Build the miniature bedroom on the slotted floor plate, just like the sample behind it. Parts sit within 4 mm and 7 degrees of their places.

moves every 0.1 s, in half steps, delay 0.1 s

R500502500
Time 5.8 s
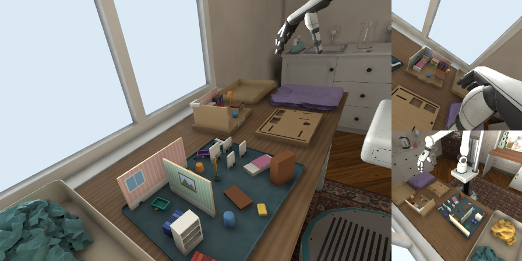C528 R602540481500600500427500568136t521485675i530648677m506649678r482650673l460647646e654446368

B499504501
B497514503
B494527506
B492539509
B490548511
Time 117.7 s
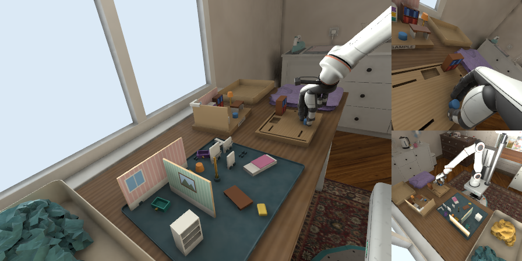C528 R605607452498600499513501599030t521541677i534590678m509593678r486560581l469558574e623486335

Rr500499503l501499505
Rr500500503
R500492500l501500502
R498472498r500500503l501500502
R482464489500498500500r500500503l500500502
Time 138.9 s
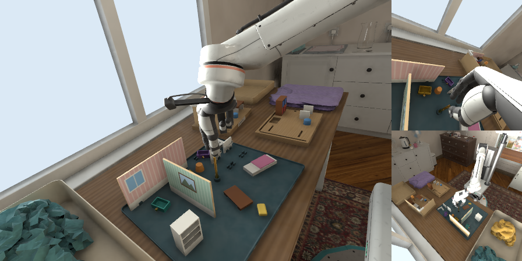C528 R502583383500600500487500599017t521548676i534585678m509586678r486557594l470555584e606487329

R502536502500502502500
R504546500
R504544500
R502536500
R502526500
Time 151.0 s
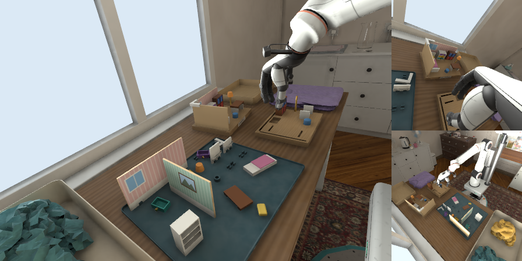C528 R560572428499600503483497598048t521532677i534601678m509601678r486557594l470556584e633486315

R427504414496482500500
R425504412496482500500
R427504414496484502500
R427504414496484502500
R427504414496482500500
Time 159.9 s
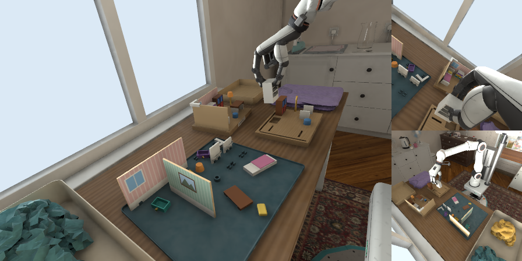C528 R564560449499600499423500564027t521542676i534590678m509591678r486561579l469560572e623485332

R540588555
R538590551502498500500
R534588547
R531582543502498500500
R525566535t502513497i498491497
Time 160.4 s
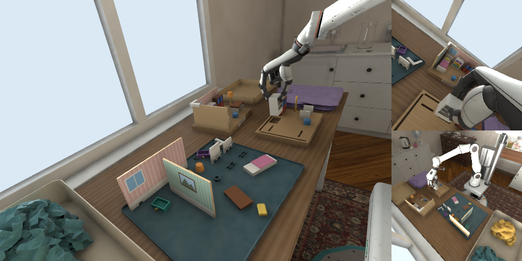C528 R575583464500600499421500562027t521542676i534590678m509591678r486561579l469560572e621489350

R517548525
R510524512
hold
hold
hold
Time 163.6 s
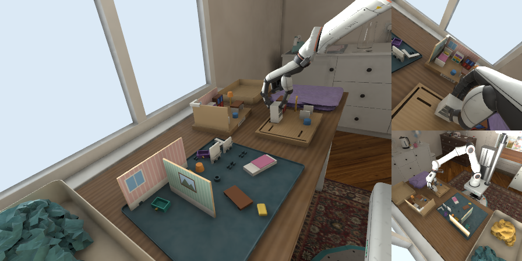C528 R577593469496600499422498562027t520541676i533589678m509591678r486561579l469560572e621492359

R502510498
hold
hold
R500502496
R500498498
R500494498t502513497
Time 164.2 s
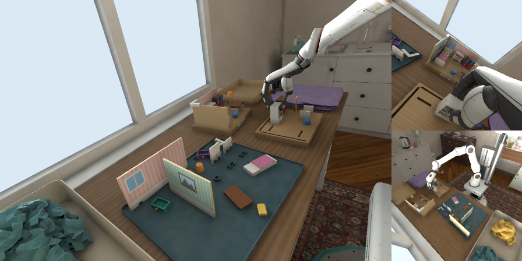C528 R578593469496600499422498562027t520541676i533589678m509591678r486561579l469560572e621492359

R500492498
R498496498502502500500
R498502500504506500500
R498506498504504500500
R500508498
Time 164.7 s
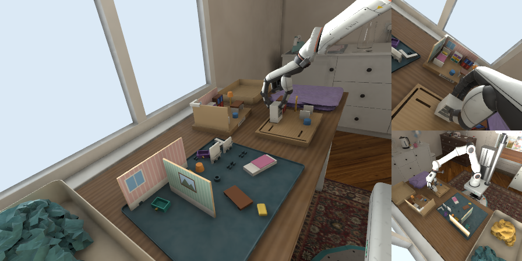C528 R577593469496600500424496564027t520541676i533589678m509591678r486561579l469560572e621491358

R500510498
R500510498
R500508498
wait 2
R500504498
R500500498
R500498498
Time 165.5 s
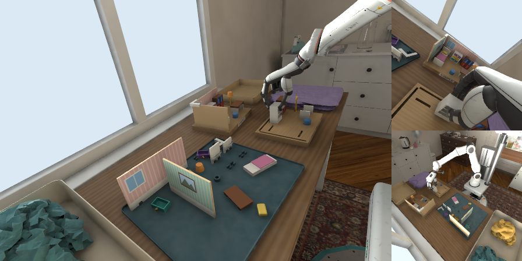C528 R577593469496600501423496564027t520541676i533589678m509591678r486561579l469560572e621491358

R500494498
R500492498
R500492498
R500496498504500500500
R502500496506502502500
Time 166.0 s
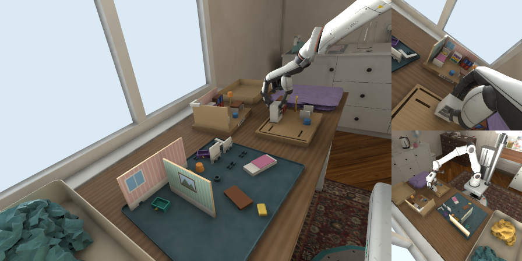C528 R577592469496600501423496564027t520541676i533589678m509591678r486561579l469560572e621491357

R504504496508502504500
R504504496508500504500
R502506498
R500508498
R500510498
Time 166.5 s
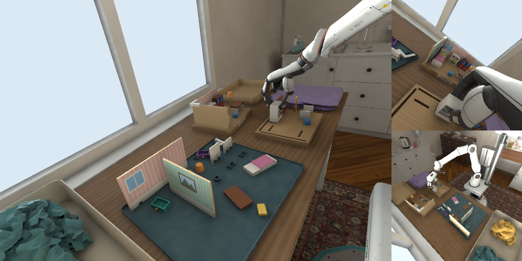C528 R577592469493600507424490564027t520541676i533589678m509591678r486561579l469560572e621490354

R500510498
R502508498
Rt503513497
R500506498
hold
hold
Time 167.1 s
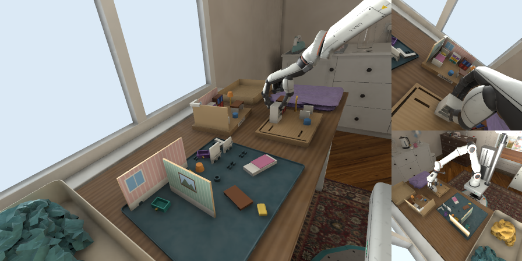C528 R578593469493600507424490564027t521541676i533589678m509591678r486561579l469560572e621490355

R500502498
R500498498
R500494498
R500492498
R500496500
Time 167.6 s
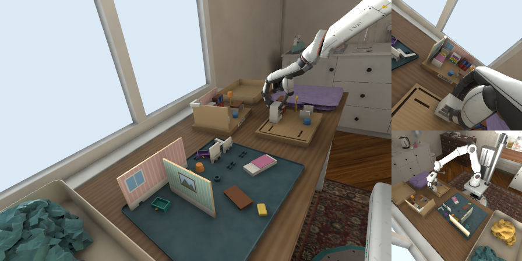C528 R577593469493600506424491564027t521541676i533589678m509590677r486561579l469560572e621490355

R498502500502502500500
R498508500
R500508500
R502510500
R500510498
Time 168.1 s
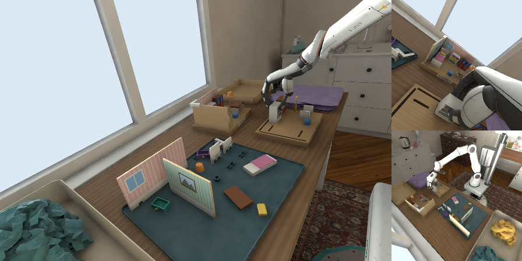C528 R577593470493600507425490565027t521541676i533589678m509590677r486561579l469560572e621490355

R500508496
R500508498
hold
hold
R500506496500498500500
R498504496502498498500
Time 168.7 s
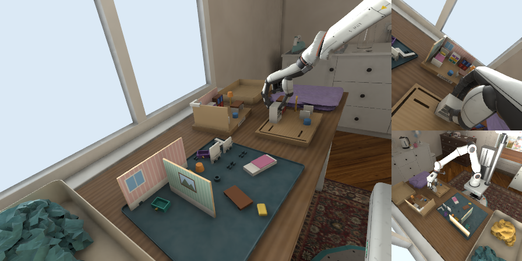C528 R577594469493599507425490565027t521541676i533589678m509590677r486561579l469560572e621490355

R498502496502498498500
R498502494
R498502494502498500500
hold
R500502498498500502500
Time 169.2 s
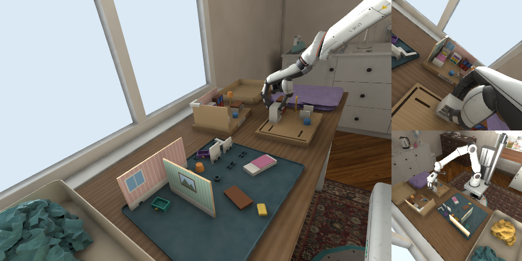C528 R577594469494599509423490563027t521541676i533589678m509590677r486561579l469560572e621490354

R500504500
R502506502498500502500
R502506500498500502500
R502506500498500502500
R502506500
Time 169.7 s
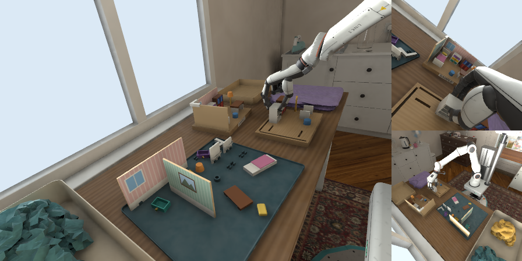C528 R577595469493599507423490563027t521541676i533589678m509590677r486561579l469560572e621490355

hold
hold
hold
R502504500498500502500
R502508500496500504500
R502510500
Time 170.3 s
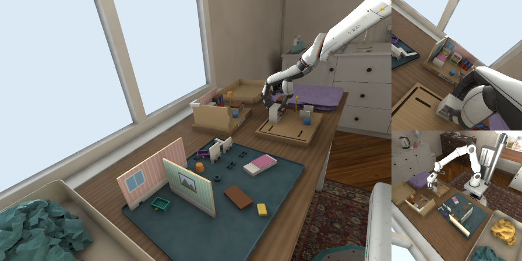C528 R577595469492599506423490563027t521541676i533589678m509590677r486561579l469560572e621491356

R502510500498500502500
R502508500
R500508498
hold
R500504498
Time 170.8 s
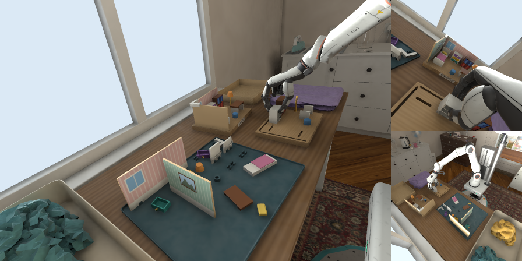C528 R577597469490599504423490563027t521541676i533589678m509590677r486561579l469560572e621492359

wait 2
Rt500507499i500496499m500497499
Rt501500500i500499500m500499500
R500502498t500499500i500501500m500501500
Rt500498500i500502500m500502500
Rt500498500i500502500m500502500
Rt500498500i500503500m500503500
Rt500492500i500509500m500508500r500497504l501498504
Rt500491500i500509500m500508500r500496505l500498504
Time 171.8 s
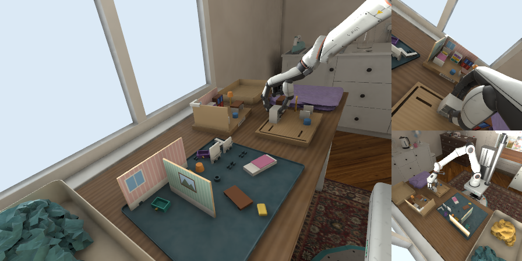C528 R577598469490599504423490563034t521538677i533593678m509594678r486561579l469560572e621492359

Rt500495500m500506500r500498508l501497508
Rr500499505l500499505
Rr500500503l500500504
Rr500500503l501500502
Rr500500503l501500502
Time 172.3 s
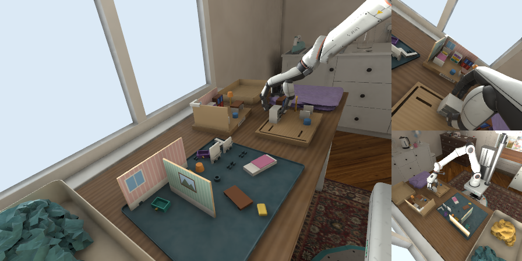C528 R577598469490599504423490563050t521531677i533602678m509602678r486557588l469557580e621492359

R502500498r500500503l501500502
Rr500500503l500500502
R502500496r500500503l500499502
R502488496
R502466498l501499501
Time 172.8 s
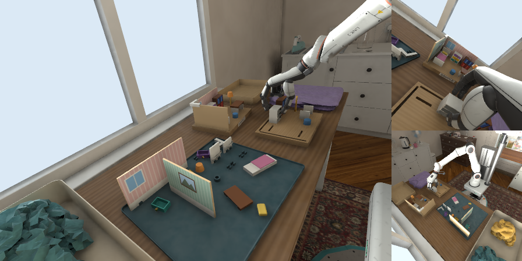C528 R578597469490599504423490563050t521531677i533602678m509602678r486557593l469556584e622491358

R500444498
R500426498
R500426498
R500440500
R500464500
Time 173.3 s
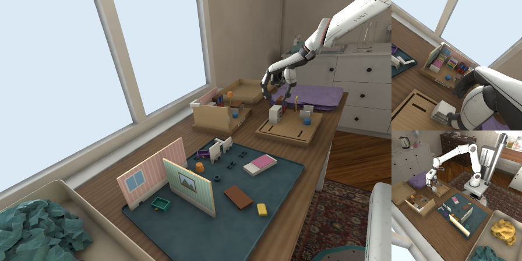C528 R578582469490599505423490564050t521531677i533602678m509602678r486557594l470555585e622489352

R500486498
hold
hold
hold
R482504485t501506500i500494500m500495500
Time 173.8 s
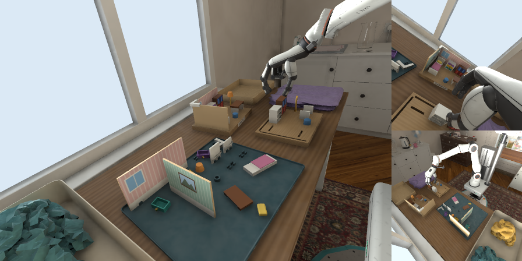C528 R578577469491599504423490563050t521531677i533602678m509602678r486557594l470555585e622489351

R461508471500500498500t501511500i500488500m500489500
R439512454t500512500i500487500m500488500
R426514442500502498500t500510500i500494500m500490500
R418514435498502498500t500503500i500495500m500495500
R412516431498500496500t500503500m500497500
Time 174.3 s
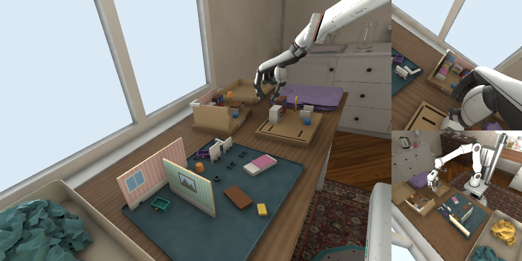C528 R564579458492600504424492564023t521545677i534589678m509588678r486557594l470555585e621487345

R414518433498500496500t500502499i500497499r500500499l500500499
R410518429498502498500t500507498i499496499m500496499r500500497l500501497
R412516431498502498500t500501500i500501500m500499500r499500500l500501500
R410516431498502498500m500501500r500500501l500500501
R410516431498502498500
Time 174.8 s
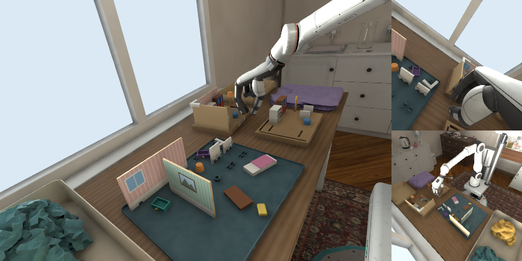C528 R539584439496600502425496566015t521548676i533585678m509585678r486557593l470556584e619486337

R412516433498500498500
R414516433498500498500
R412516433498502498500
R414516435498502500500
R426514442498502500500
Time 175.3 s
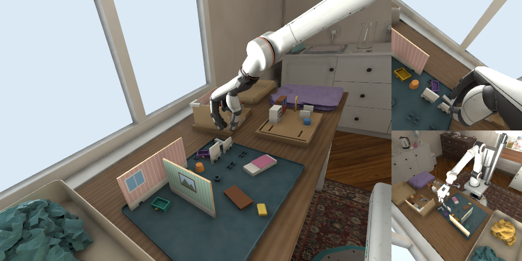C528 R515588421500600501426499567018t521547676i533586678m509586678r486557594l470556584e614486336

R442512452
R459510467
R479504483
hold
hold
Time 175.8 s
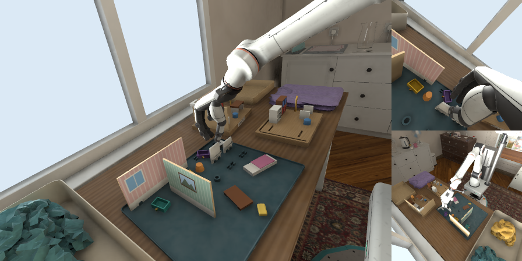C528 R503590411501600501426500567018t521547676i533586678m509586678r486557594l470556584e608487337

hold
hold
hold
R504502500
hold
hold
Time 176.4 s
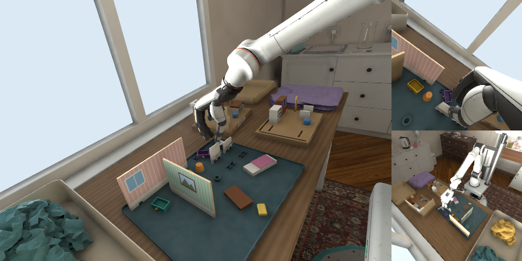C528 R503590411500600500426500567018t521547676i533586678m509586678r486557594l470556584e609487337

hold
R502518500
R502534500
R502542500
R502538500
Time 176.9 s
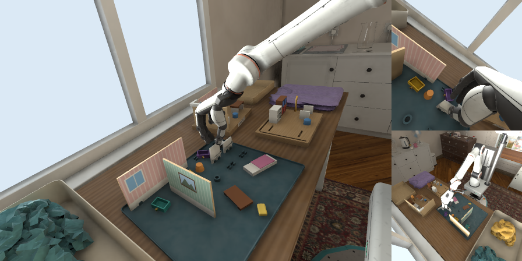C528 R503594411500600500426500567018t521547676i533586678m509586678r486557594l470556584e607488338

R502534498
R502524500
R502512500
hold
hold
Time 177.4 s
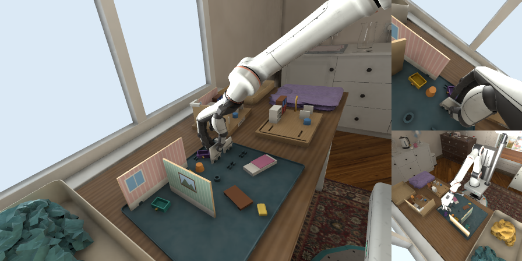C528 R503601411500600500426500567018t521547676i533586678m509586678r486557594l470556584e605488340

Rt500502500i500497500m500498500
Rt500504500i500495500m500495500
Rt500504500i500495500
Rt500504500i500494500m500495500
Rt500504500i500494500m500495500
Rt500504500i500494500m500495500
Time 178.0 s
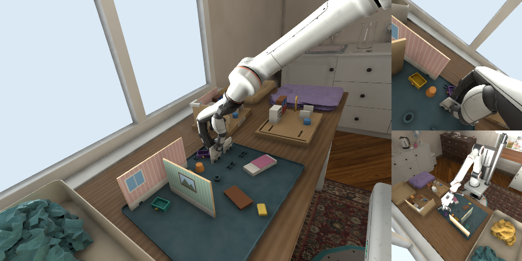C528 R503601411500600500426500567007t522552676i534579678m509580678r486557594l470556584e605488340

Rt500499500i500495500m500495500
Rt500503499i499498499m500499499
Rt500509497i499497498m500498498r500500497l501500498
Rt501514496i499496498m499497498r500500496l501501496
Ri499494498m499496498r500500496
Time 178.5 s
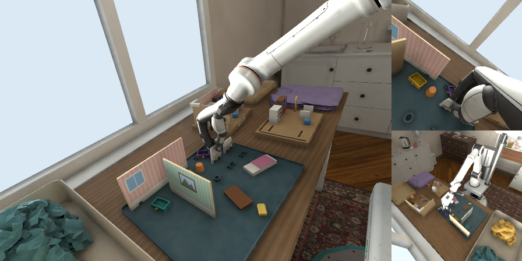C528 R503601411500600500426500567003t521553676i534577678m509577678r486557592l470556583e605488340

Rm499495498r500500496l501501496
Ri498493497r500500496l501501497
Rr499500496l500501497
Rr499501496l500500497
R502498498r500501496l500501497
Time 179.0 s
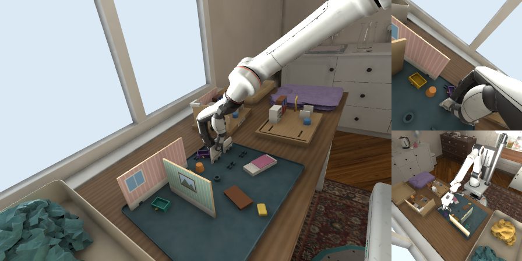C528 R503601411500600500426500567002t521554676i533576678m508577678r486557586l470558577e605488340

R502480498
R502460500r500501497l500501497
R512438506
R525428517t502512496r499502498l500501498
R551434532500498498500
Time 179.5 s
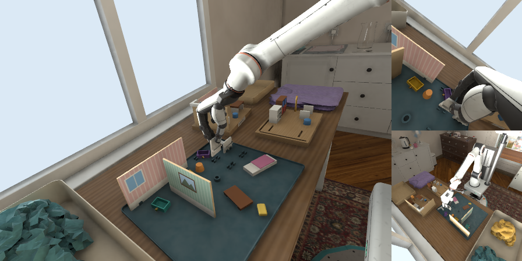C528 R505590412500600501426499567002t521554676i533576678m508577678r486559581l469559573e608487337

R573452544500496498500
R584468549502496498500i499493498r500502499
R588474553502498496500
R590484553504498496500
R590496553504496496500
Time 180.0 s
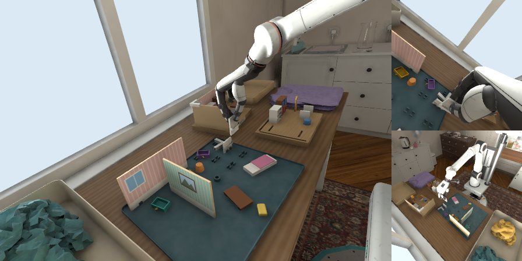C528 R526579425501600502424499565001t521554676i534576678m508578678r486561579l469560572e618486333

R592502555
R590502555502498494500
R590504553504496494500
R590504553504496494500
R590510555504498496500
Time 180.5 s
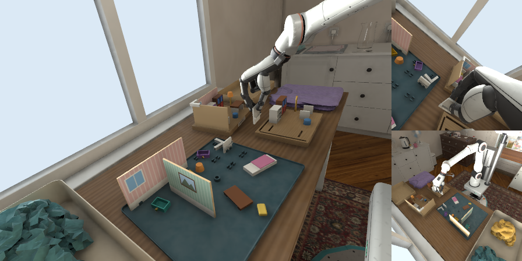C528 R550579440504600505422500562001t521554676i534576678m508578678r486561579l469560572e621485332

R586518553504498496500
R565542538
R537562521
R516566507
R504550500
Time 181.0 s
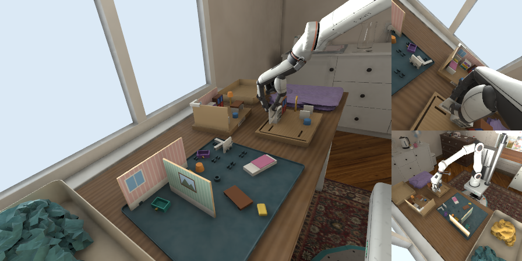C528 R567589451505600507421500561001t521554676i534576678m508578678r486561579l469560572e621486338

R500528496
R500510498
hold
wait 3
R498502498
hold
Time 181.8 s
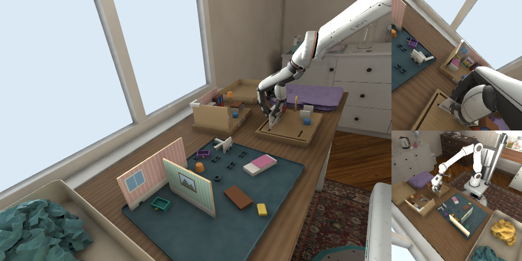C528 R567593451506600507421500561001t521554676i534576678m508578678r486561579l469560572e620487341

hold
hold
R502504498502502500500
R502504496504502502500
R502504496506502504500t501511497m500494497
R502504498506504504500
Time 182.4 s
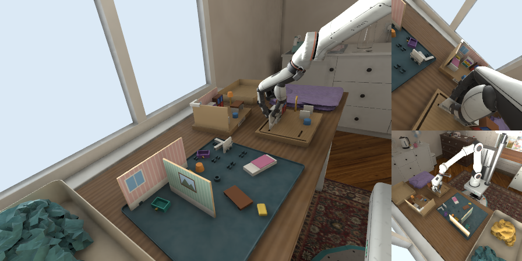C528 R567594451505600509422499562001t521554676i534576678m508578678r486561579l469560572e620486340

R500506498
R500508500
R498506500
R498506500
R500506500
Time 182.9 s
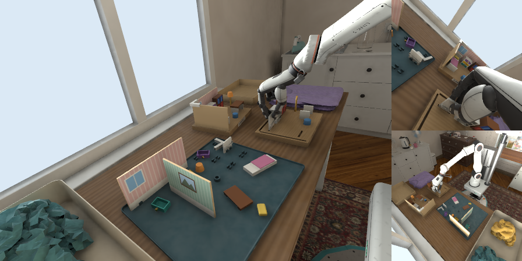C528 R567595451504599511423496563001t521554676i534576678m509577678r486561579l469560572e620486339

R500506500
R500506498
R500506496
R498504496
R498502496
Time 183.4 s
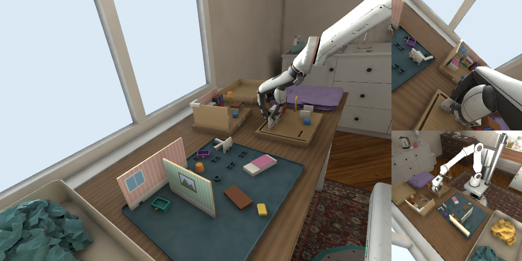C528 R567596451504599511423496563001t521554676i534576678m509577678r486561579l469560572e620486340

R502504500496500504500
R506506504492500508500
R508506508490500508500
R508506508490500508500
R506504504494500506500
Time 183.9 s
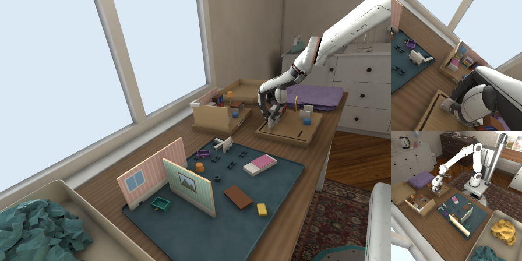C528 R567597451500600506423496564001t521554676i534576678m509577678r486561579l469560572e620487343

hold
hold
hold
R500508498
R500516498t502511496i498492497
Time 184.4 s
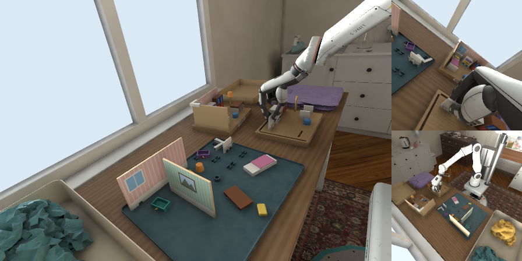C528 R567597452497600503423496564001t521554676i534576678m509577678r486561579l469560572e620487344

R500518500
R500512500
R500506498
hold
hold
